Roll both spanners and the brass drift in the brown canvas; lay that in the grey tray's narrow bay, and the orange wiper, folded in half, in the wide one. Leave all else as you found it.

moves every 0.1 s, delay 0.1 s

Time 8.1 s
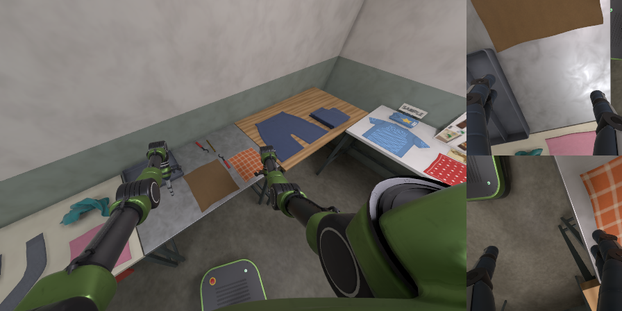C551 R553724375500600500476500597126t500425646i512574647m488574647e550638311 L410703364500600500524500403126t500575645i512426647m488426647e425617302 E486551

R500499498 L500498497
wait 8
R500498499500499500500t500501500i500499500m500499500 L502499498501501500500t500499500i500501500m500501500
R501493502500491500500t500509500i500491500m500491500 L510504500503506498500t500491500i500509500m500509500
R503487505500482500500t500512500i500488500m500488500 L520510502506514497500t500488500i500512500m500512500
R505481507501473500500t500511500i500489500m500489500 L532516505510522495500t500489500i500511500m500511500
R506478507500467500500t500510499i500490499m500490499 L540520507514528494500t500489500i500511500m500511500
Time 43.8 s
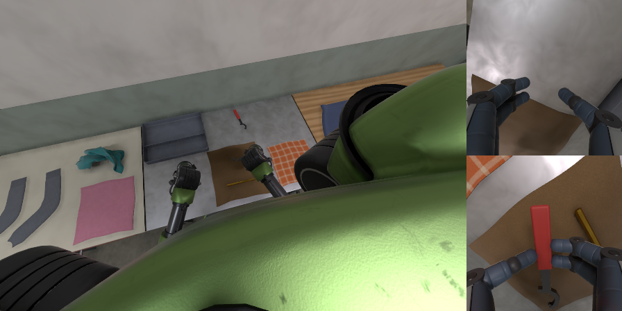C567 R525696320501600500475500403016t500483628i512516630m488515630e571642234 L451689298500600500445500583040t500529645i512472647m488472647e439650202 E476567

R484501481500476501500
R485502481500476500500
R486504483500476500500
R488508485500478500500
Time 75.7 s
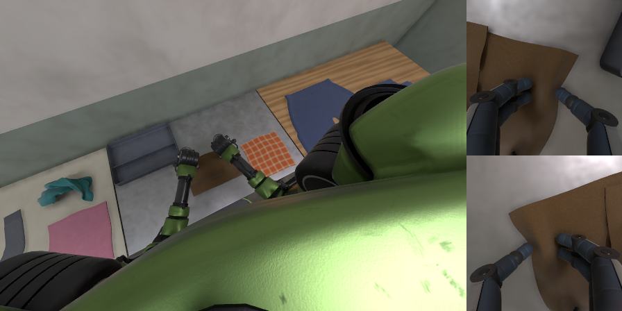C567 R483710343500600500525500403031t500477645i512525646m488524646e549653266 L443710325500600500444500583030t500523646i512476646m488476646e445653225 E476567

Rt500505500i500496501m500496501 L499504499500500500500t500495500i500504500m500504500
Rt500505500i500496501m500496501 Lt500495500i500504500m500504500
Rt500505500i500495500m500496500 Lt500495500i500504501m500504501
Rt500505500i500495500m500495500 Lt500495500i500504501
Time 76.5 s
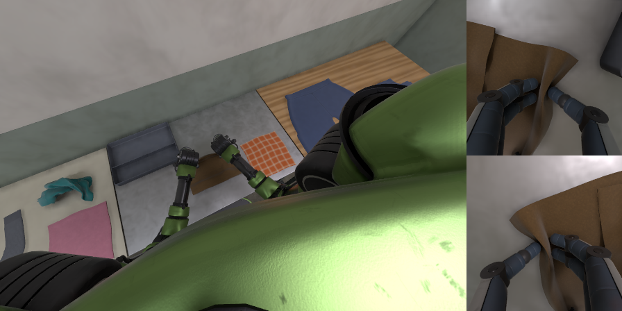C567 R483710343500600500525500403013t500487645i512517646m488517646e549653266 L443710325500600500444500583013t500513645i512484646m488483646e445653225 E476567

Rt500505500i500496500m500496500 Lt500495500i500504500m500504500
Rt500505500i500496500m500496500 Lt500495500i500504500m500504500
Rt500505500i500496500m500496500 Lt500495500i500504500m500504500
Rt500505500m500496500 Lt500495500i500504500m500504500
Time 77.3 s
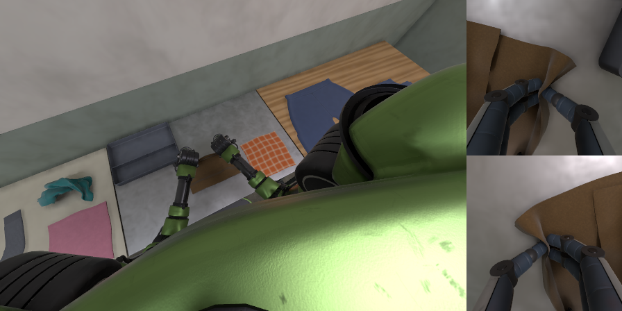C567 R483710343500600500525500403000t500495646i512512647m488512647e549653266 L443710325500600500444500583000t500505646i512489647m488489647e445653225 E476567

Rt500501499i500494500m500499500 Lt500495498i500504499m500504499
Ri500497499 Lt500486493i500510496m500510496
Rt500510495i500494497m500493497 Lt500478488i500516493m500516493
Rt500518490i500488494m500487494 L499505498t500476485i500519491m500518491
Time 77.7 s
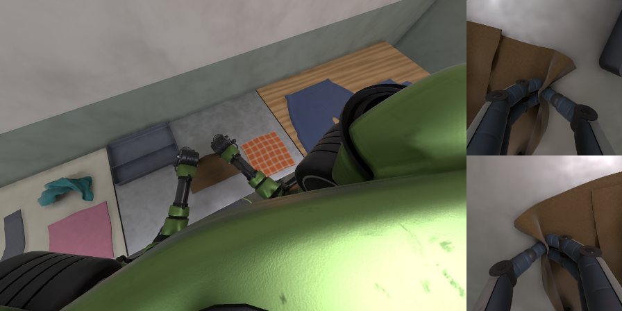C567 R483710343500600500525500403000t500494646i512510647m488510647e549653266 L443710325500600500444500583000t500503646i512490647m488490647e445653225 E476567

Rt500525486i500483492m500482492 Lt500477486
R503502499t500523487 L499502498i500518492
R503497499 L499497497
R503492498 L500492496
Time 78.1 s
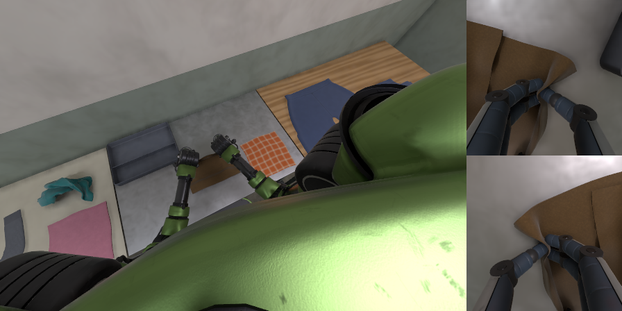C567 R483710343500600500525500403000t500497645i512509646m488510646e549652265 L443710325500600500444500583000t500502645i512490646m488490646e445653225 E476567

R503488497 L500488495
R503487497 L500487495
R503491497 L500491496t500479487
hold
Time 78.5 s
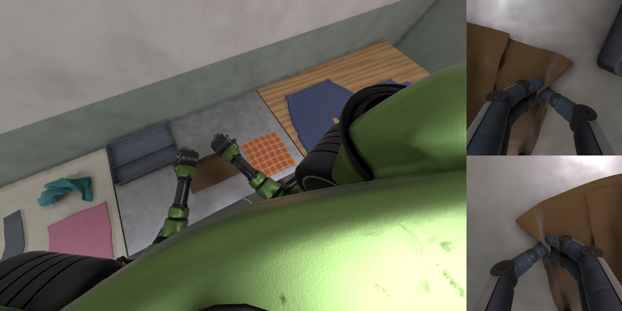C567 R484706342500600500525500403000t500497645i512509646m488510646e550652264 L444706323500600500444500583000t500502645i512491646m488490646e445653223 E476567

hold
hold
R504492494504500502500 L501492494504500502500
R507485487509500504500 L504485487509500504500
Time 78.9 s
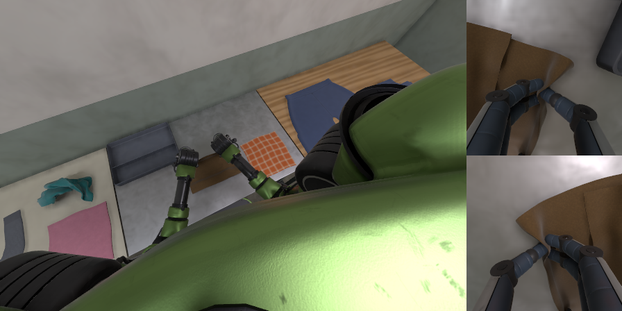C567 R484706341500600501525501403000t500497645i512509646m488510646e550652264 L444706323500600501444499583000t500502645i512491646m488490646e445653222 E476567

R512478478513500505500 L508478478513500506500
R515476470514500506500 L512476470514500507500
R518477463514500506500 L515477463514500506500
R520481459513500506500 L517480458513500506500
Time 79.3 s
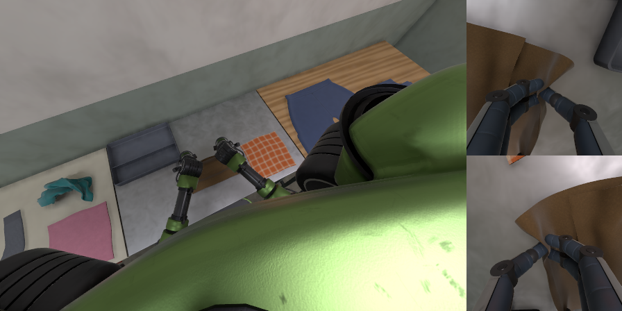C567 R487699335494599513524514404000t500497645i512509646m488510646e559651257 L447699317494599513445486582000t500502645i512491646m488490646e443652213 E476567

R521487456513500505500 L519487455513499506500
R522494454513500505500 L520493453512499506500
R523500453513500506500 L520500452512500506500
R523505453513500506500 L520505452512500506500
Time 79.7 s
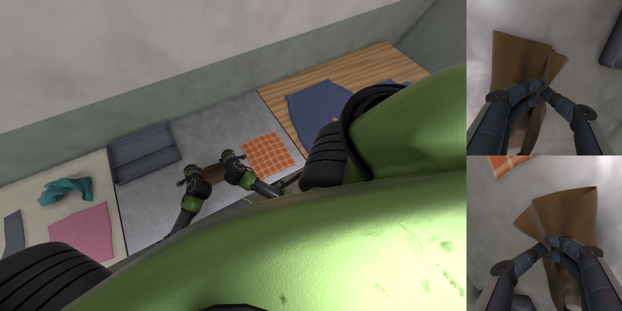C567 R494696320487595529523531408000t500497645i512510646m488510646e583643252 L454695302487595529446469578000t500502645i512491646m488490646e429647196 E476567

R521509457511500505500 L518510456511500505500
R519513461509500504500 L516514460510500504500
R517517467507500503500 L514517466507500503500
R515519472505500502500 L512519470
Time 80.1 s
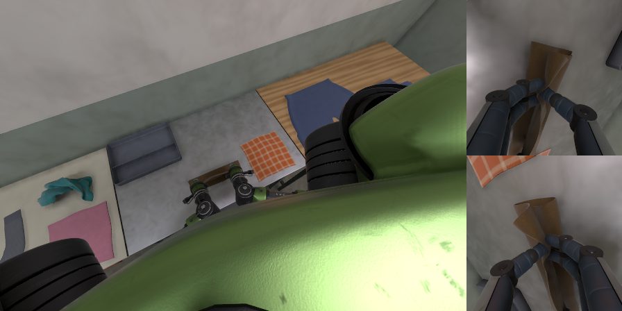C567 R500699306482590540521543412000t500497645i512510646m488510646e597637269 L459699289482590540448457574000t500502645i512491646m488490646e414644198 E476567

R512518478501500501500 L509519475500500500500
R510516483497501499500 L507517480497500499500
R507511489 L503511487
R505506494 L501506493
